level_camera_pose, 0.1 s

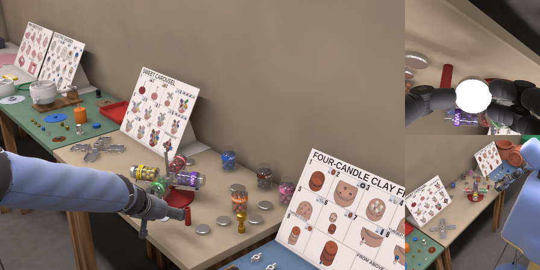R -154 825 1274, 22 65 73, -95 -1 30, 35, tips 0 -30 159, 15 28 160, -15 28 160. Base. Camera 899, -2 41 91, 100 5 0
R461706568522565573405499530035t500500500i500500500m500500500 B500500500

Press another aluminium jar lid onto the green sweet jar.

R458705570526551582405500530020t500507497i500494498m500495498
